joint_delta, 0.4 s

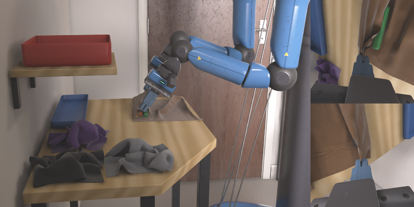R joints -19 -10 121 -14 -79 -66, 470 -138 53, 56 -6 -83, 82 -9 56, 2. L joints -17 -5 114 -6 -76 -79, 510 107 45, 55 -6 -83, -82 9 -56, 2. Torso joints 681. Base. Camera 638 1354 402, -13 -96 -27, -99 13 0

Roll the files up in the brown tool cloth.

R465434489436633564514 L488439510474626525514 B500500500
